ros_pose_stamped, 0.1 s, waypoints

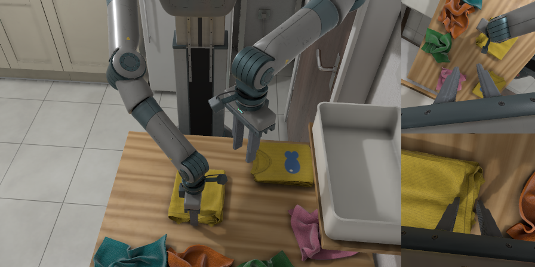R 685 10 17, -1 0 -100, 100 -5 -1, 40. L 732 142 406, 0 0 -100, -80 -60 1, 40. Base. Camera 1392 65 1184, -68 -3 -74, -4 100 -1
right_pose: {position: {x: 0.6847, y: 0.0100, z: 0.0167}, orientation: {x: -0.725, y: -0.688, z: 0.002, w: 0.002}}
right_gripper: {position: 0.0403}
left_pose: {position: {x: 0.7320, y: 0.1416, z: 0.4062}, orientation: {x: 0.894, y: -0.448, z: 0.000, w: 0.003}}
left_gripper: {position: 0.0404}
base: {forward: 0.0000, left: 0.0000, turn_left: 0.000}

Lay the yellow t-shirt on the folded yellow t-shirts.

right_pose: {position: {x: 0.6847, y: 0.0095, z: 0.0111}, orientation: {x: -0.726, y: -0.688, z: 0.000, w: 0.002}}
right_gripper: {position: 0.0433}
left_pose: {position: {x: 0.7331, y: 0.1414, z: 0.4072}, orientation: {x: 0.894, y: -0.447, z: -0.001, w: 0.003}}
base: {forward: 0.0001, left: 0.0000, turn_left: 0.000}
